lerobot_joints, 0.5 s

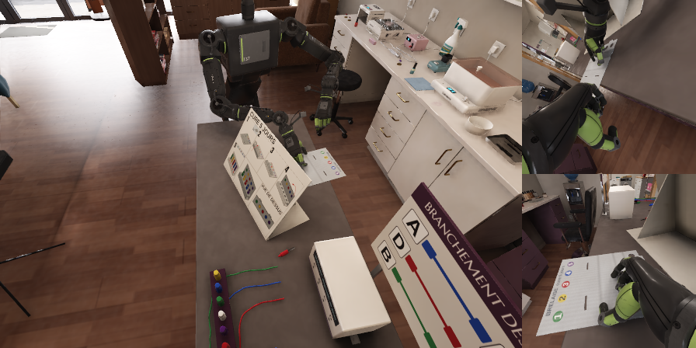R joints 52 11 -61 71 11 -56 104, 661 11 19, 33 54 -77, 86 -51 1, 37, tips 15 12 112, 15 83 114, 6 44 74, -10 40 66, -21 39 60. L joints 41 51 -51 109 54 -55 -3, 501 187 25, 18 6 -98, -67 73 -8, 29, tips 15 -16 107, 16 -77 108, 6 -43 74, -10 -40 66, -21 -39 60. Torso joints 441. Base. Camera 1287 -508 842, -59 27 -76, 42 91 0
{"right_j1.pos": 52.2, "right_j2.pos": 11.1, "right_j3.pos": -61.2, "right_j4.pos": 71.2, "right_j5.pos": 10.8, "right_j6.pos": -55.6, "right_j7.pos": 103.9, "right_grip.pos": 38, "right_thumb_x.pos": 14.8, "right_thumb_y.pos": 11.6, "right_thumb_z.pos": 112.2, "right_index_x.pos": 14.9, "right_index_y.pos": 82.7, "right_index_z.pos": 113.7, "right_middle_x.pos": 6.1, "right_middle_y.pos": 43.5, "right_middle_z.pos": 74.2, "right_ring_x.pos": -9.8, "right_ring_y.pos": 40.3, "right_ring_z.pos": 65.9, "right_little_x.pos": -21.3, "right_little_y.pos": 39.0, "right_little_z.pos": 59.7, "left_j1.pos": 40.9, "left_j2.pos": 51.3, "left_j3.pos": -50.6, "left_j4.pos": 108.8, "left_j5.pos": 54.1, "left_j6.pos": -54.8, "left_j7.pos": -2.7, "left_grip.pos": 31, "left_thumb_x.pos": 15.5, "left_thumb_y.pos": -16.0, "left_thumb_z.pos": 107.2, "left_index_x.pos": 15.9, "left_index_y.pos": -77.4, "left_index_z.pos": 107.8, "left_middle_x.pos": 6.1, "left_middle_y.pos": -43.2, "left_middle_z.pos": 74.4, "left_ring_x.pos": -10.0, "left_ring_y.pos": -40.1, "left_ring_z.pos": 66.0, "left_little_x.pos": -21.5, "left_little_y.pos": -39.0, "left_little_z.pos": 59.8, "t1.pos": 441.2, "forward.pos": 0.0, "left.pos": 0.0, "turn_left.pos": 0.0}

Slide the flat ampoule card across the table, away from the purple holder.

{"right_j1.pos": 51.6, "right_j2.pos": 10.6, "right_j3.pos": -61.3, "right_j4.pos": 70.0, "right_j5.pos": 10.1, "right_j6.pos": -54.5, "right_j7.pos": 104.2, "right_grip.pos": 48, "right_thumb_x.pos": 14.8, "right_thumb_y.pos": 4.6, "right_thumb_z.pos": 123.2, "right_index_x.pos": 15.0, "right_index_y.pos": 89.0, "right_index_z.pos": 123.4, "right_middle_x.pos": 6.1, "right_middle_y.pos": 43.5, "right_middle_z.pos": 73.7, "right_ring_x.pos": -9.9, "right_ring_y.pos": 40.0, "right_ring_z.pos": 65.7, "right_little_x.pos": -21.1, "right_little_y.pos": 39.0, "right_little_z.pos": 59.8, "left_j1.pos": 41.0, "left_j2.pos": 51.2, "left_j3.pos": -50.7, "left_j4.pos": 108.7, "left_j5.pos": 54.2, "left_j6.pos": -54.9, "left_j7.pos": -2.7, "left_grip.pos": 30, "left_thumb_x.pos": 15.3, "left_thumb_y.pos": -15.7, "left_thumb_z.pos": 106.7, "left_index_x.pos": 15.7, "left_index_y.pos": -77.5, "left_index_z.pos": 107.9, "left_middle_x.pos": 6.1, "left_middle_y.pos": -43.1, "left_middle_z.pos": 74.2, "left_ring_x.pos": -10.0, "left_ring_y.pos": -40.2, "left_ring_z.pos": 65.8, "left_little_x.pos": -21.2, "left_little_y.pos": -39.1, "left_little_z.pos": 59.9, "t1.pos": 441.2, "forward.pos": 0.0, "left.pos": 0.0, "turn_left.pos": 0.0}
